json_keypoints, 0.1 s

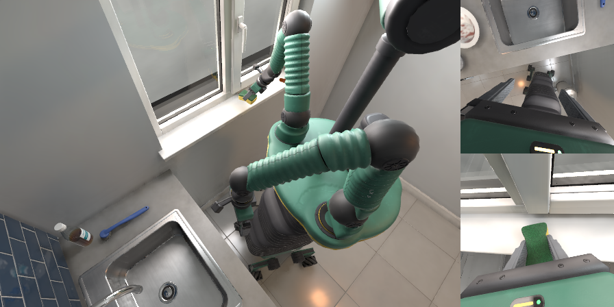R 122 -617 1151, 34 -39 -86, -76 -65 0, 48. L 368 100 1251, 0 0 -100, 0 -100 0, 110. Base. Camera 463 349 2010, -14 -56 -82, -97 24 0
{"right": {"points": [81.2, -570.5, 1254.1, 147.1, -595.4, 1151.4, 95.9, -639.5, 1151.4]}, "left": {"points": [368.0, 100.0, 1370.6, 367.7, 35.1, 1250.6, 367.7, 165.1, 1250.7]}, "base": [0.0, 0.0, 0.000]}

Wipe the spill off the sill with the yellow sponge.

{"right": {"points": [34.5, -593.7, 1252.7, 97.7, -625.9, 1150.5, 44.1, -664.4, 1150.7]}, "left": {"points": [367.7, 99.8, 1370.7, 367.6, 34.9, 1250.6, 367.6, 164.9, 1250.7]}}
